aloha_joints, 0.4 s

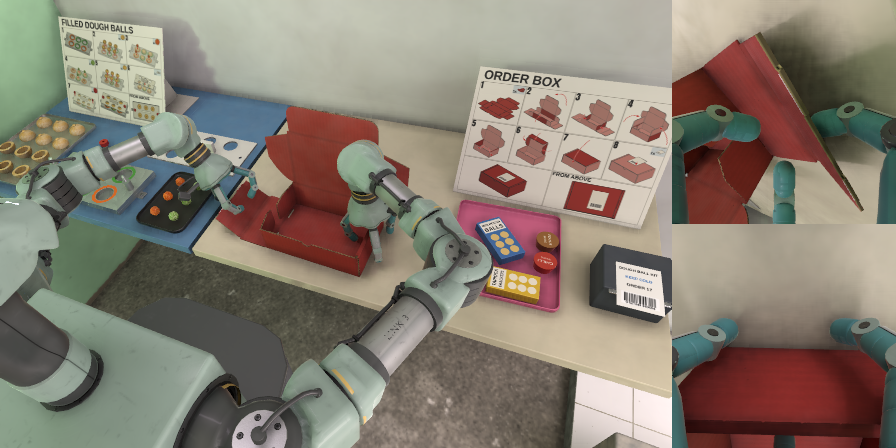R joints 83 28 -82 85 122 -121 -51, 555 -164 820, 1 -9 -100, -86 51 -5, 80, tips 0 -48 147, 41 24 146, -41 24 145. L joints 78 45 -77 84 135 -88 -31, 548 175 839, -2 -55 -83, 3 83 -55, 41, tips 0 30 136, 24 -14 132, -24 -14 132. Torso joints 250. Base. Camera -16 -370 1593, 58 30 -76, 37 -92 -8
[1.367, 0.783, -1.352, 1.470, 2.350, -1.533, -0.545, 0.29, 0.000, 0.030, 0.136, 0.024, -0.014, 0.132, -0.024, -0.014, 0.132, 1.455, 0.483, -1.439, 1.490, 2.129, -2.112, -0.894, 0.56, 0.000, -0.048, 0.147, 0.041, 0.024, 0.146, -0.041, 0.024, 0.145, 0.250, 0.000, 0.000, 0.000]

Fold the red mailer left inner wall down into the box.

[1.342, 0.791, -1.346, 1.432, 2.347, -1.542, -0.595, 0.29, 0.000, 0.028, 0.132, 0.024, -0.014, 0.132, -0.024, -0.014, 0.132, 1.441, 0.455, -1.475, 1.465, 2.107, -2.123, -0.872, 0.68, 0.000, -0.048, 0.147, 0.042, 0.023, 0.147, -0.066, 0.029, 0.146, 0.250, 0.000, 0.000, 0.000]
